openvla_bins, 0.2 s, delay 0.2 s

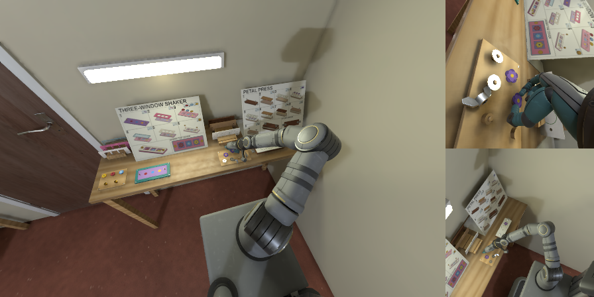R 59 15 892, 13 36 92, -91 -33 26, 13, tips 14 20 90, 14 55 92, 5 37 59. Base. Camera 1543, 0 -62 -79

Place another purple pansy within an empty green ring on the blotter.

128 126 126 128 128 128 30 128 128 128 128 128 128 128 128 128 128 128 128
